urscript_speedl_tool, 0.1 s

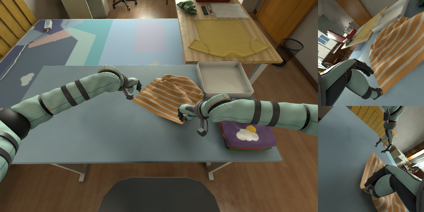R 104 539 287, 0 100 0, -74 0 67, 0, tips 9 38 102, 19 41 104, 3 48 106. L -113 529 421, 0 100 0, -48 0 -88, 43, tips 13 -13 104, 18 -67 105, 4 -71 105. Base. Head 0 50. Camera 1371, 0 83 55, 100 0 0

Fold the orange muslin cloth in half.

speedl(in_tool([0.000, 0.000, 0.000, 0.00, 0.00, 0.00]), a=5) # right
rq_move(255) # right
set_thumb([0.000, 0.000, 0.000]) # right
set_index([0.000, 0.000, 0.000]) # right
set_middle([0.000, 0.000, 0.000]) # right
speedl(in_tool([-0.001, 0.002, 0.044, 0.00, 0.00, 0.00]), a=5) # left
rq_move(149) # left
set_thumb([0.011, -0.120, -0.010]) # left
set_index([0.000, 0.079, -0.010]) # left
set_middle([0.000, 0.053, -0.010]) # left
set_base([0.000, 0.000, 0.00])
set_head([0.00, 0.00])
